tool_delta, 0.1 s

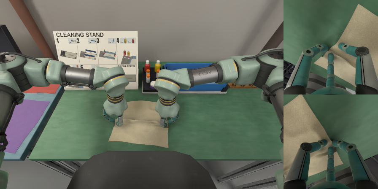R 113 520 300, 12 99 -2, 49 -7 -87, 14, tips 0 -19 147, 11 6 147, -12 7 147. L -116 519 309, -12 99 -3, 49 9 87, 28, tips 0 32 146, 15 -9 147, -14 -9 147. Base. Head 0 48. Camera 537, 0 75 67, 100 0 0

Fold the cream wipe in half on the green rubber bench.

R495505505498500499491t500505499i495497500m505497500 L492495505502500501493t500500501i495503499m505503499 B500500500 E500500
